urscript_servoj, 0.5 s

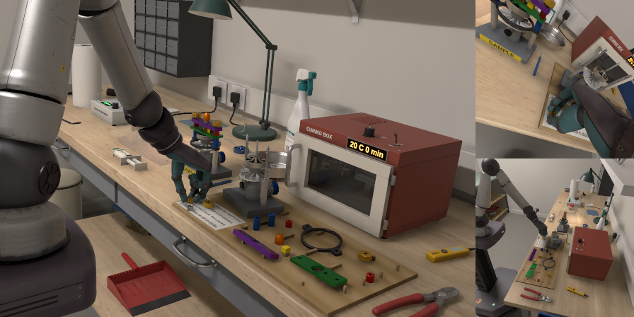R joints -39 24 -7 122 -76 22 112, 460 180 24, 0 0 -100, 99 -17 0, 6, tips 15 36 124, 23 54 125, 6 58 126, -10 40 65, -21 39 58. Torso joints 665. Base. Camera -97 -702 456, 58 75 -31, 80 -59 7
servoj([-0.6821, 0.4166, -0.1274, 2.1297, -1.3240, 0.3818, 1.9609])
rq_move(240)
set_thumb([0.015, 0.036, 0.124])
set_index([0.023, 0.054, 0.125])
set_middle([0.006, 0.058, 0.126])
set_ring([-0.010, 0.040, 0.065])
set_little([-0.021, 0.039, 0.058])
set_torso([0.665])
set_base([0.000, 0.000, 0.0000])

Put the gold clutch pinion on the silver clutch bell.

servoj([-0.5528, 0.2166, 0.0049, 2.0714, -0.9202, 0.5271, 1.4694])
rq_move(255)
set_thumb([0.015, 0.044, 0.122])
set_index([0.023, 0.051, 0.124])
set_middle([0.006, 0.051, 0.123])
set_ring([-0.010, 0.040, 0.059])
set_little([-0.021, 0.040, 0.053])
